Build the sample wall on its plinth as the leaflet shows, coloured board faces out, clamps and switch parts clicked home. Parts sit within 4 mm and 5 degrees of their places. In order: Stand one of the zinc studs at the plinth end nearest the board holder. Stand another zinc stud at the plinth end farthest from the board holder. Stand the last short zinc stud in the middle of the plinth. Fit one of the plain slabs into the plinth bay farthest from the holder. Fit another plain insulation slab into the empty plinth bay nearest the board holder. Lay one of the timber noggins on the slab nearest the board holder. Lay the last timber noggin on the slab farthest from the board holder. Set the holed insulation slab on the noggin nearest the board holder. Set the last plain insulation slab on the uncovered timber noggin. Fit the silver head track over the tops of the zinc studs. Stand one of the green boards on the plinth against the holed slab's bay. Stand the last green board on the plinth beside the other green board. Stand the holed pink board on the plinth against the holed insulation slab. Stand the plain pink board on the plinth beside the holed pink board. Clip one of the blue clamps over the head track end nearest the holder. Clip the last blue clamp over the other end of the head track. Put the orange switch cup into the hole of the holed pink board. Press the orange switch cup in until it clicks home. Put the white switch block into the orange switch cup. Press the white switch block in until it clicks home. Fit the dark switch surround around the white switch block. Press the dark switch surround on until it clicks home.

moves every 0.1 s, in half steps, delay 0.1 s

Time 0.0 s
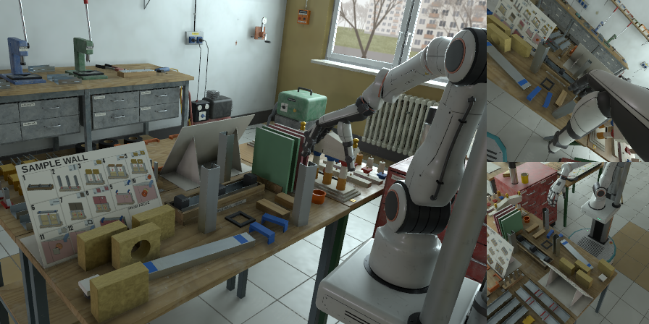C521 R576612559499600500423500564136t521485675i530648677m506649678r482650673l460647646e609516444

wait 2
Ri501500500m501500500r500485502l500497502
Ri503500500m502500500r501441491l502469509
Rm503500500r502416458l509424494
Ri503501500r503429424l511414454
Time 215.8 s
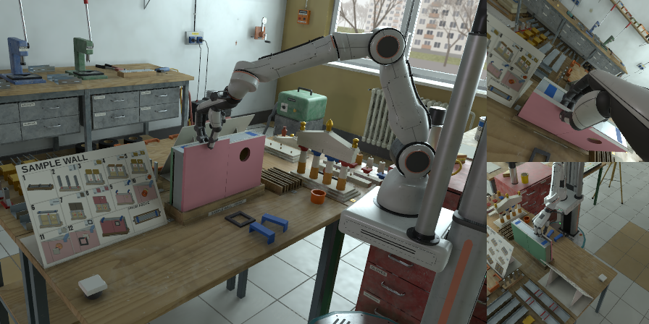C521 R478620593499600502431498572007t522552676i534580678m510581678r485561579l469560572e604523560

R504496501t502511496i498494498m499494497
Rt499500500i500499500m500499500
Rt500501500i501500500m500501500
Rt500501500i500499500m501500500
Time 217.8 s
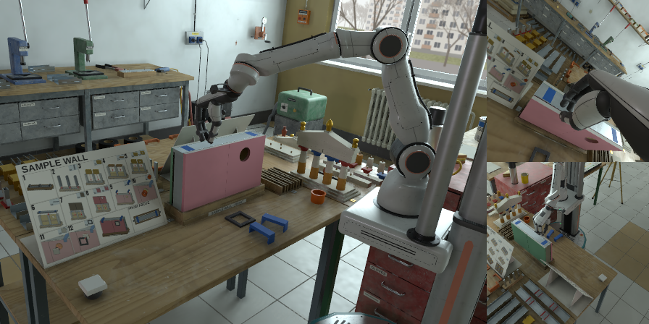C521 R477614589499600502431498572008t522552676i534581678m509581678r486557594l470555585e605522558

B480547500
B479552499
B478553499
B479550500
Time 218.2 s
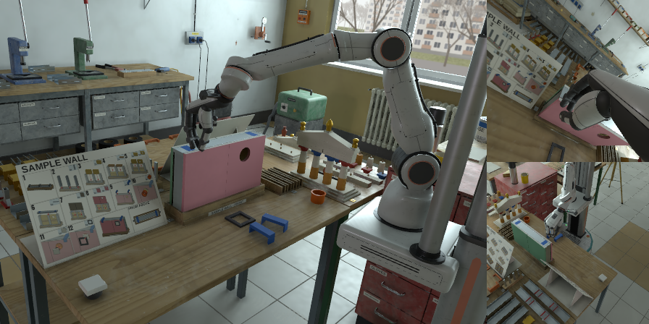C521 R471614567499600502431498572008t522552676i534581678m509581678r486557594l470555585e599522537

B482543500
B487533500
B492520500
B497507500
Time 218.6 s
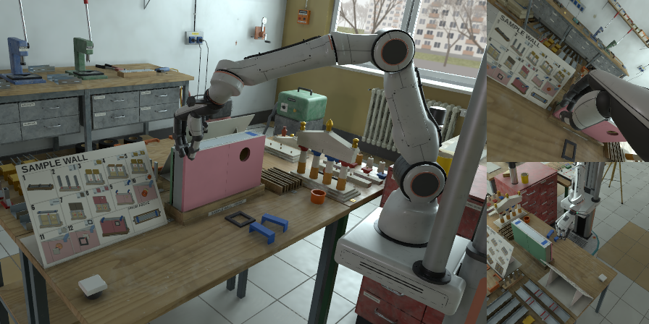C521 R466614548499600503431497572008t522552676i534581678m509581678r486557594l470555585e593522517

hold
hold
hold
hold
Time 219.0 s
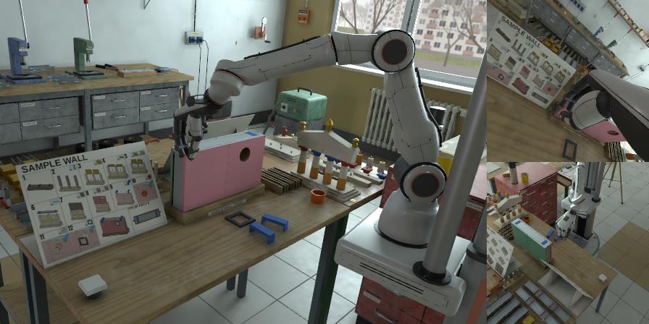C521 R466614548499600502431498573008t522552676i534581678m509581678r486557594l470555585e593522515

hold
hold
hold
R502502500
R502512500e500514500
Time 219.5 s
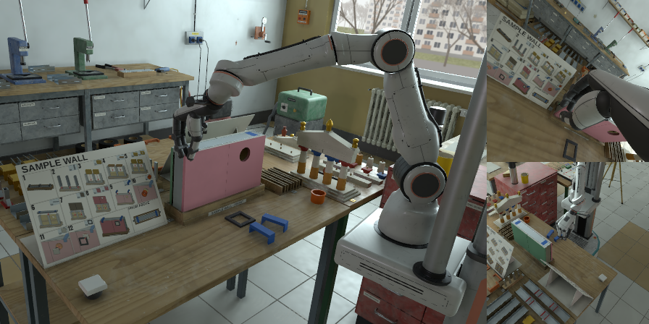C521 R466614548499600502431498572008t522552676i534581678m509581678r486557594l470555585e593522515

R504526501e500530500
R504540501e500540500
R504548501e498542500
R504548499e498542500
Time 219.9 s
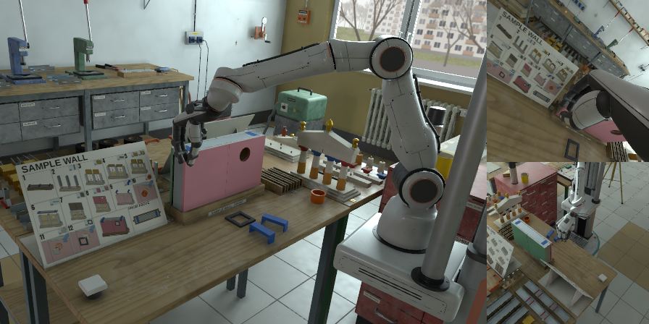C521 R466620548499600502431498572008t522552676i534581678m509581678r486557594l470555585e592528515

R502540500e500540500
R502536502e500540500
R504536501e500540500
R504536499e500540500
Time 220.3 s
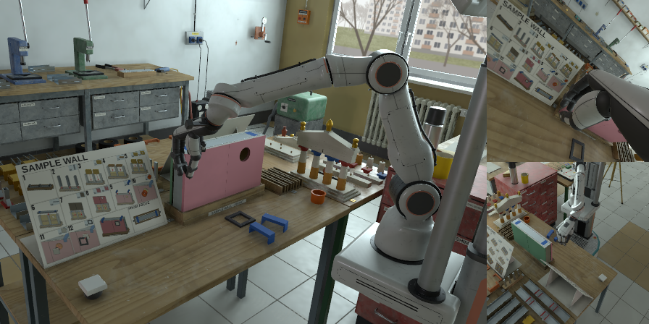C521 R466630548499600502431498572008t522552676i534581678m509581678r486557594l470555585e592537515

R502538500e500540500
R502536502e500540500
R504536501e500540500
R504534499e500540500
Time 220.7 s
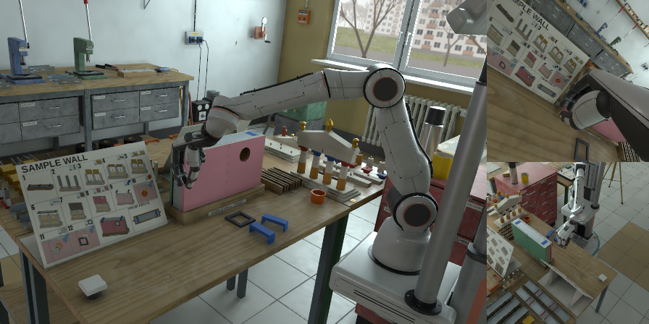C521 R466639548499600502431498572008t522552676i534581678m509581678r486557594l470555585e592546515

R502532500e500540500
R502524500e502536500
Re502520500
hold
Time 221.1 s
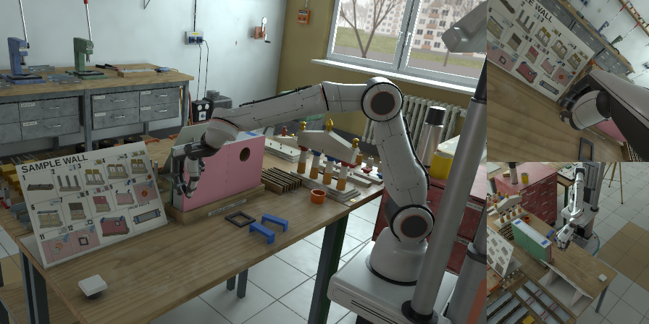C521 R466647548499600502431498573008t522552676i534581678m509581678r486557594l470555585e592554515

R502496502
hold
hold
hold
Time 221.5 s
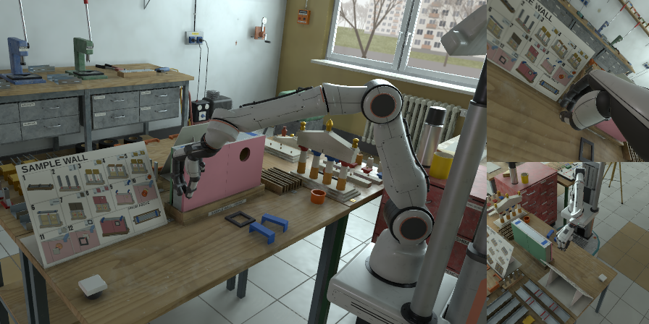C521 R466647548499600502431498572008t522552676i534581678m509581678r486557594l470555585e593555515

Rt499494502i500509502m500497497
Rt499475505i499530505m498484481
Rt499452503i496550503m498476454
Rt500444498i492554497m500485441
Rt501457494i493538493m502497454
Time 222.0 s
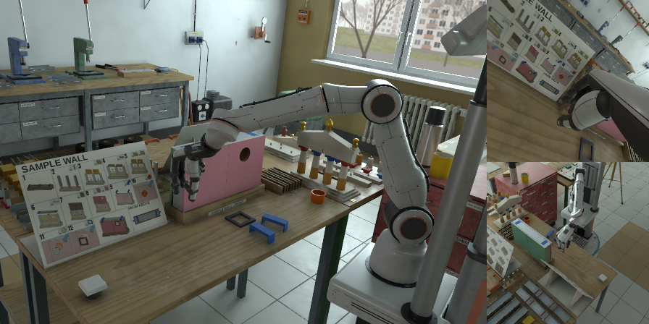C521 R466647548499600502431498572038t521528681i533611683m507564655r486557594l470555585e593555515

Ri492518495m502503477
hold
Ri496501499m500502495
Rt500499500
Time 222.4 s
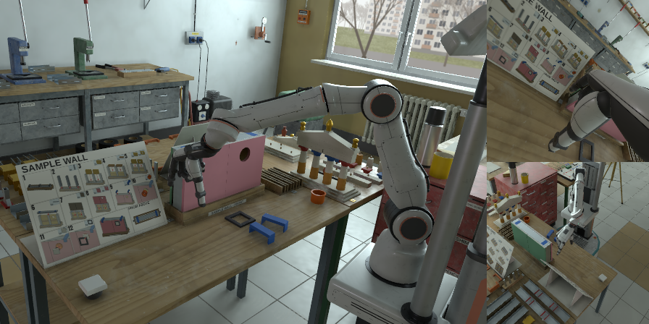C521 R466647548499600502431498572098t521485675i523648676m509560609r486557594l470555585e593555515

hold
hold
hold
hold
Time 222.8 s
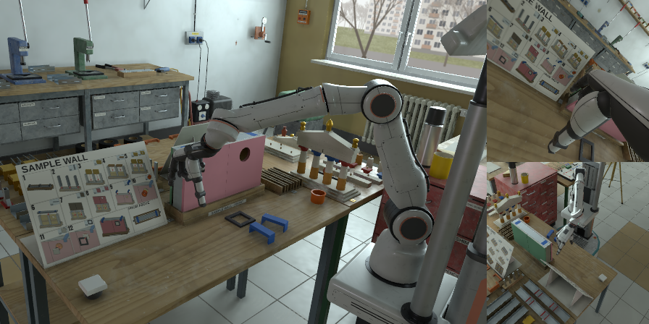C521 R466647548499600502431498572100t521484675i521648676m509562605r486557594l470555585e593555515

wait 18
R533512503t500501501i500495502
R567526506t500506501i500486502
R588534512t500512501i500482502
R596538518500498500500t500514501
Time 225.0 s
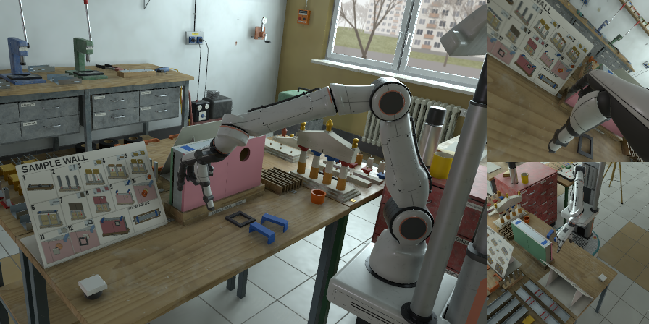C521 R475650549499600503431497572092t521487676i521638678m509562605r486557594l470555585e598553515

R602538527500492498500i500497500
R603532533498488498500i500499500
R600526538498486498500
R597524541498484498500t500501498i500499500
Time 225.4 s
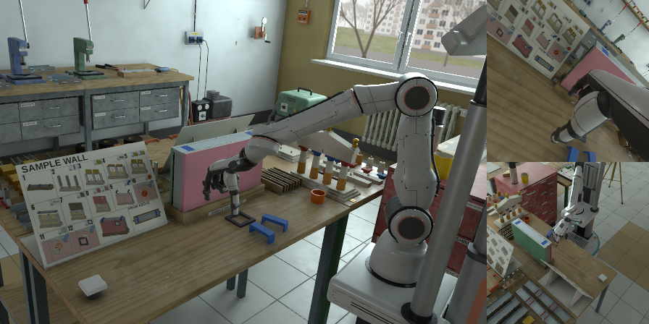C521 R497659555498600502426498567074t522501678i521630678m509562605r486557594l470555585e614548515

R593520542498484498500t500499500i500497500m500499499r500500499l500500499
R589518544500484498500t500501500i500501500m500499500r500500501l500501500
R576514539500486498500t500502500i500499500r500500501
R564514533497490497500t500505500i500498500m500500497r500501498l500501498
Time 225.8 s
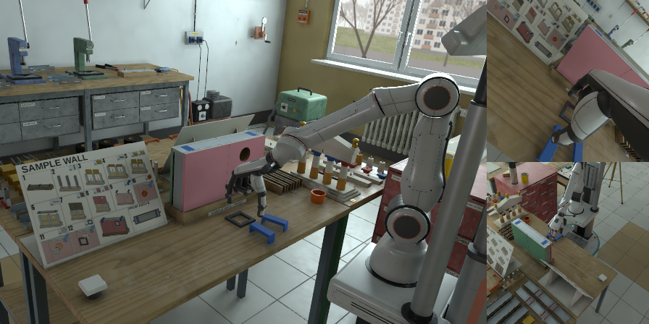C521 R516663565498600501418498558073t521501677i521629678m509562605r486557594l470556584e627547512

R557512529497490497500m500500496r500500496l501500496
R557512529500490498500t500499500i500502500m500500501r500500501l501499501
R562510532502492500500t500498500m500500503r500500502l500499502
R569514534500494498500
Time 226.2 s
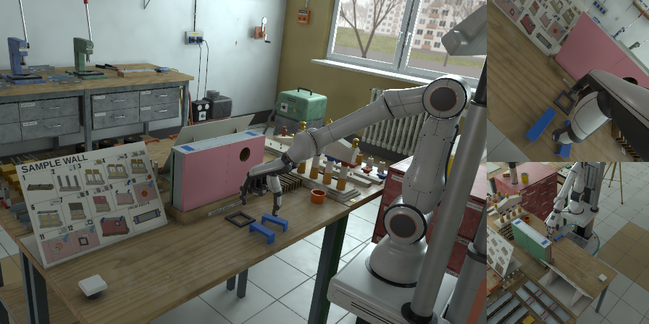C521 R529666571499600500414499551070t521504677i521629678m509561604r486557593l470555583e632547509

R567518535500496498500
R560524532
R546522523
R522510510l501500500
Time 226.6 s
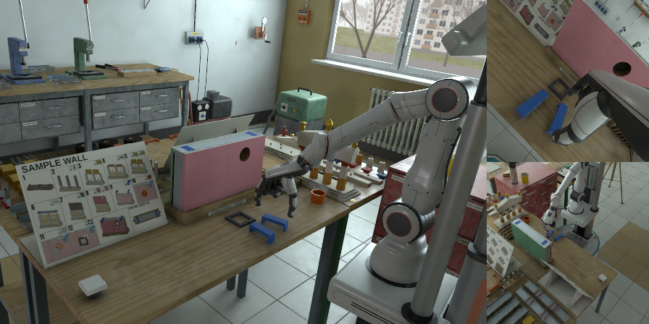C521 R542670579499600499413499550072t521503677i521630678m509562605r486557594l469555584e634547506

hold
hold
hold
hold
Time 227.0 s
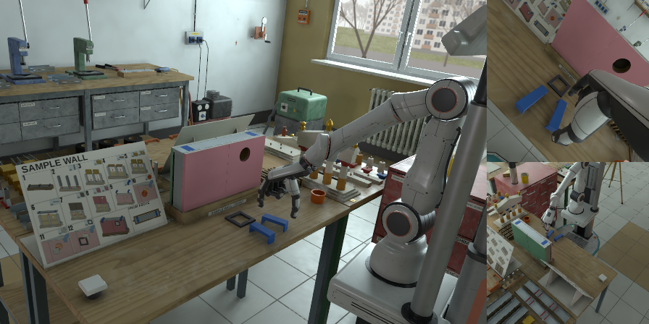C521 R544671579499600500413499549072t521503677i521630678m509562605r486557594l470555585e634547506

hold
R500500500
R498502500
hold
hold
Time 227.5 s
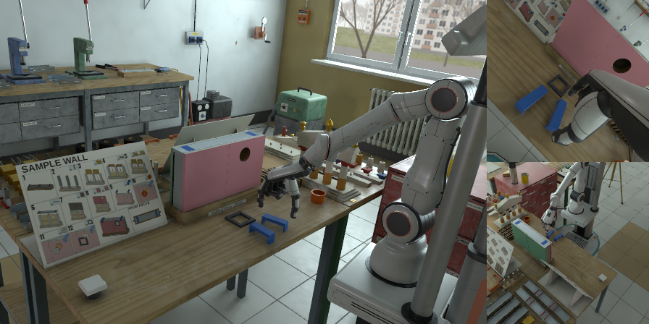C521 R543671579499600500413500549072t521503677i521630678m509562605r486557594l470555585e634547507

hold
R500516500
R496532501500498500500
R496542501
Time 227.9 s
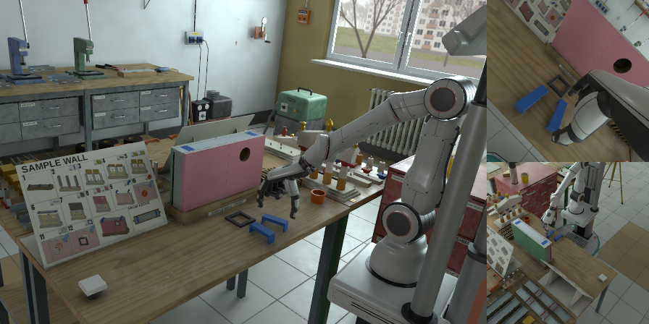C521 R543672579499600500413500549072t521503677i521630678m509562605r486557594l470555585e633547508

R500540500
R502534500
R502526500
R502514500
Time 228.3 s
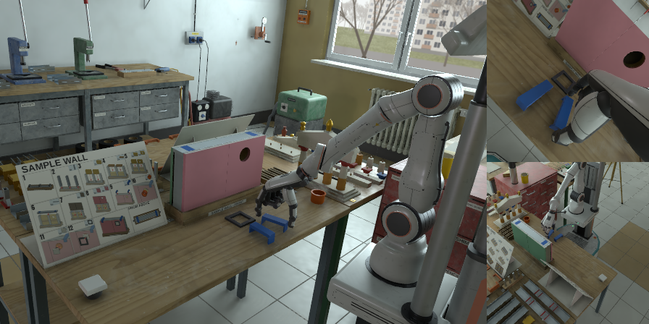C521 R543681580500600500413500549072t521503677i521630678m509562605r486557594l470555585e627547513

hold
hold
hold
Rt500502500i500498500
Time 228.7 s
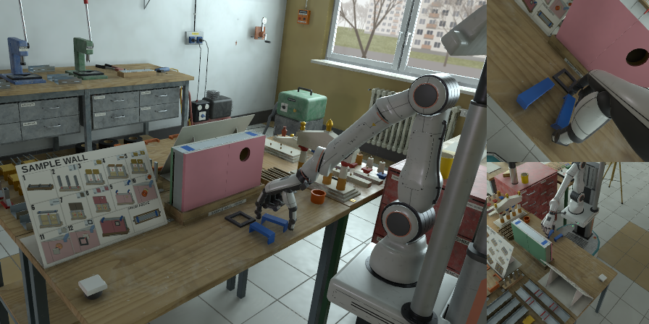C521 R543683580500600500413500549072t521503677i521630678m509562605r486557594l470555585e626547515

Rt500504500i500496500
hold
Rt500504500i500496500
Rt500504500i500496500
Rt500504500i500496500
Rt500504500i500496500
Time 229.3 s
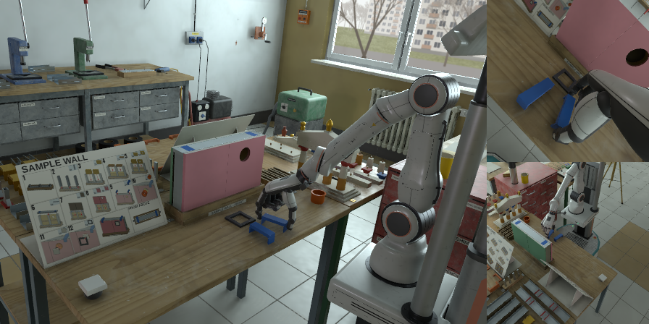C521 R543683580499600500413500549064t522508677i522625678m509562605r486557594l470555585e626547514

Rt500504500i500496500
Rt500504500i500496500
Rt500507500i500493500m500500499r500500499
Rt501525498i502476498m500500496r500500496l500501497
Rt502541494i503459494m500499495l501500496
R500496500t503546492i504456492m500500495r500500496l501501496
